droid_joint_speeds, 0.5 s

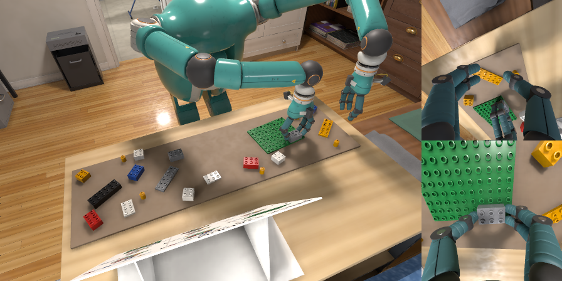R joints 118 16 -81 63 94 -84 -21, 514 126 817, -2 1 -100, -5 100 2, 44, tips 0 -31 145, 12 30 146, -12 29 146. L joints -42 146 58 81 -60 71 -1, 557 302 879, 1 -1 -100, 87 -50 1, 40, tips 0 29 145, 12 -28 146, -12 -28 146. Torso joints 377. Base. Camera 1004 -380 1436, -67 26 -70, 41 91 -5

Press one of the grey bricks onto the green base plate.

[0.07, 0.17, 0.06, 0.22, 0.07, -0.09, 0.04, 0.55, 0.000, -0.012, 0.000, 0.000, 0.014, 0.001, 0.000, 0.014, 0.001, 0.00, 0.00, 0.00, 0.00, 0.00, 0.00, 0.00, 0.68, 0.000, 0.000, 0.000, 0.000, 0.000, 0.000, 0.000, 0.000, 0.000, -0.001, 0.000, 0.000, 0.000]
